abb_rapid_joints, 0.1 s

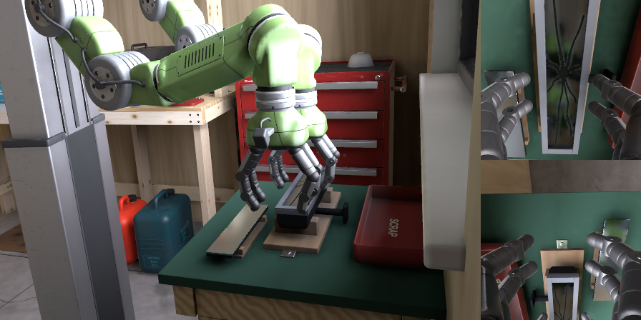R joints 19 -9 37 81 53 -138 -137, 448 -322 121, 0 0 -100, -99 15 0, 59, tips 18 -38 147, 18 38 147, -18 38 147, -18 -38 147. L joints -40 25 12 58 141 117 -8, 474 -130 86, 0 0 -100, 99 -16 0, 70, tips 18 43 147, 18 -43 147, -18 -43 147, -18 43 147. Torso joints 845. Base. Camera 531 -1037 405, -19 94 -29, 98 18 -7
T_ROB_R: MoveAbsJ [18.5,-8.9,36.5,80.6,52.7,-138.3,-137.2], vmax, fine, tool0;
T_ROB_R: g_MoveTo 59.3;
T_ROB_R: Set_thumb [18.4,-37.7,146.5];
T_ROB_R: Set_index [18.4,37.6,146.8];
T_ROB_R: Set_middle [-18.4,38.0,146.8];
T_ROB_R: Set_ring [-18.4,-37.6,146.8];
T_ROB_L: MoveAbsJ [-39.8,25.3,12.1,57.7,140.6,116.9,-8.3], vmax, fine, tool0;
T_ROB_L: g_MoveTo 70.5;
T_ROB_L: Set_thumb [18.4,43.3,146.6];
T_ROB_L: Set_index [18.4,-43.2,146.8];
T_ROB_L: Set_middle [-18.4,-43.2,146.8];
T_ROB_L: Set_ring [-18.4,43.1,146.8];
Set_torso [845.0];
Set_base [0.0,0.0,0.0];

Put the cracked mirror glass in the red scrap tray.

T_ROB_R: MoveAbsJ [18.5,-8.8,36.5,80.4,52.7,-138.2,-137.2], vmax, fine, tool0;
T_ROB_R: g_MoveTo 59.7;
T_ROB_R: Set_index [18.4,37.9,146.8];
T_ROB_R: Set_middle [-18.4,38.4,146.8];
T_ROB_R: Set_ring [-18.4,-37.9,146.8];
T_ROB_L: MoveAbsJ [-39.8,25.8,10.7,57.0,142.3,114.1,-6.7], vmax, fine, tool0;
T_ROB_L: g_MoveTo 64.4;
T_ROB_L: Set_thumb [18.4,39.3,146.6];
T_ROB_L: Set_index [18.4,-39.2,146.8];
T_ROB_L: Set_middle [-18.4,-39.2,146.8];
T_ROB_L: Set_ring [-18.4,39.1,146.8];
Set_base [-0.1,0.0,0.0];
